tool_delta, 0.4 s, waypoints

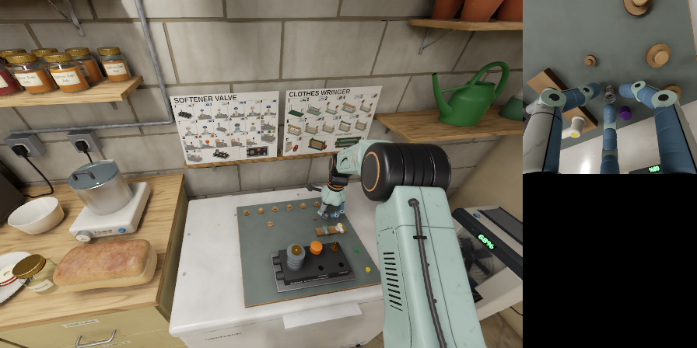R 272 664 559, 0 100 0, 78 0 63, 27, tips 0 -22 147, 19 11 146, -18 10 146. Base. Camera 704, 0 63 78, 100 0 0

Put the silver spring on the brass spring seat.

R500500505500500501501t500499500i501501500m499501500 B500500500
